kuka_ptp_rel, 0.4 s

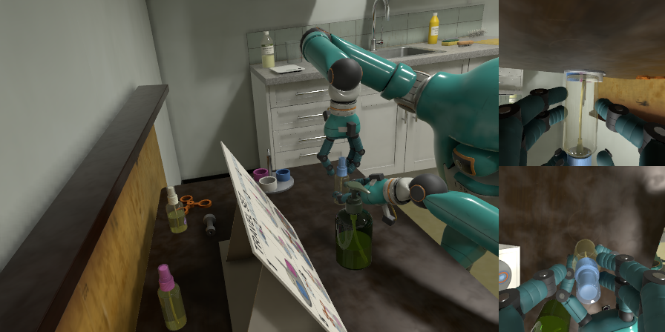R joints -24 137 72 119 -65 84 78, 405 -208 140, 0 -8 -100, -98 21 -2, 32, tips 0 -25 146, 12 23 147, -12 24 147. L joints 89 37 -64 117 -126 31 102, 401 -199 73, 5 -94 -35, 100 5 1, 28, tips 0 23 144, 12 -23 146, -12 -23 146. Torso joints 316. Base. Camera 1008 403 527, -45 -80 -39, -84 53 -11

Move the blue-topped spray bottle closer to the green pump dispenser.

R: PTP_REL {A1 3.83, A2 -1.78, A3 -4.46, A4 0.25, A5 2.51, A6 -3.30, A7 41.40}
R: GRIP(31.7)
L: PTP_REL {A1 0.17, A2 0.05, A3 0.15, A4 0.14, A5 0.08, A6 0.18, A7 0.11}
L: GRIP(13.7)
SET_torso({t1 -1.3})
